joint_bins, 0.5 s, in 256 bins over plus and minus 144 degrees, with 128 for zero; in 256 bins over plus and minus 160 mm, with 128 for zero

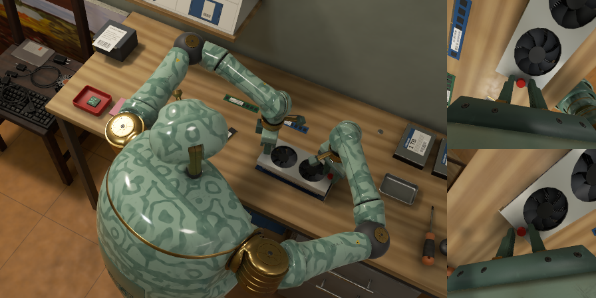R joints 84 27 -70 91 116 -125 -69, 553 -129 73, 0 0 -100, 15 99 0, 29. L joints 114 23 -111 102 122 -85 46, 489 77 72, -1 0 -100, -82 -58 1, 29. Torso joints 221. Base. Camera -265 -467 1419, 40 39 -83, 73 -69 2

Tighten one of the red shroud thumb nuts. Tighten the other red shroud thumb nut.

122 126 137 128 128 118 77 67 135 125 119 128 131 138 178 67 128 128 128 128
